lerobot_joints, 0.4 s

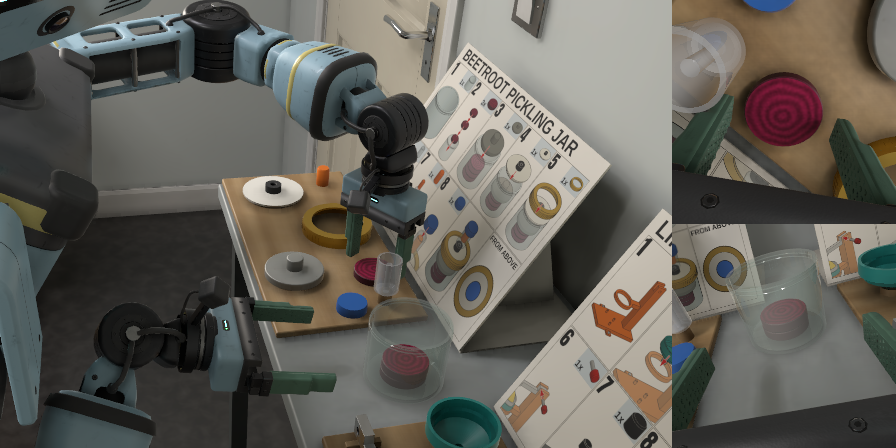R joints 32 9 -54 136 -54 -75 -135, 436 -65 66, 98 -2 -17, -2 -100 -1, 110. L joints 123 27 -98 83 -86 84 -89, 577 142 38, 0 0 -100, -58 81 0, 72. Torso joints 371. Base. Camera 228 -792 690, 25 82 -52, 97 -25 8
{"right_j1.pos": 31.5, "right_j2.pos": 9.3, "right_j3.pos": -54.1, "right_j4.pos": 136.1, "right_j5.pos": -54.1, "right_j6.pos": -75.0, "right_j7.pos": -135.0, "right_grip.pos": 100, "left_j1.pos": 122.9, "left_j2.pos": 27.2, "left_j3.pos": -97.8, "left_j4.pos": 83.3, "left_j5.pos": -86.3, "left_j6.pos": 84.3, "left_j7.pos": -88.8, "left_grip.pos": 65, "t1.pos": 371.5, "forward.pos": 0.0, "left.pos": 0.0, "turn_left.pos": 0.0}

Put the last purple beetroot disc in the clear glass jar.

{"right_j1.pos": 31.5, "right_j2.pos": 9.3, "right_j3.pos": -54.1, "right_j4.pos": 136.1, "right_j5.pos": -54.1, "right_j6.pos": -75.0, "right_j7.pos": -135.0, "right_grip.pos": 100, "left_j1.pos": 121.7, "left_j2.pos": 27.1, "left_j3.pos": -98.3, "left_j4.pos": 83.1, "left_j5.pos": -87.3, "left_j6.pos": 83.1, "left_j7.pos": -88.8, "left_grip.pos": 65, "t1.pos": 371.5, "forward.pos": 0.0, "left.pos": 0.2, "turn_left.pos": 0.0}
